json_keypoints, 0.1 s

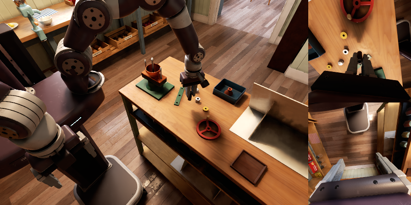R 287 -9 265, 0 0 -100, 0 100 0, 94. L 301 534 108, 1 2 -100, -58 -81 -2, 17. Base. Camera 579 22 693, -48 46 -75, 75 66 -7
{"right": {"points": [287.2, -8.8, 384.7, 286.8, -66.1, 264.8, 286.8, 47.9, 264.5]}, "left": {"points": [300.3, 532.1, 227.7, 290.7, 519.0, 107.4, 312.3, 549.0, 108.1]}, "base": [0.0, 0.0, 0.000]}

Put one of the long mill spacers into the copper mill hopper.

{"right": {"points": [286.2, -9.3, 384.9, 286.1, -66.4, 264.9, 286.1, 47.6, 264.9]}, "left": {"points": [261.5, 536.0, 267.9, 256.8, 527.9, 147.9, 266.3, 545.5, 148.0]}}
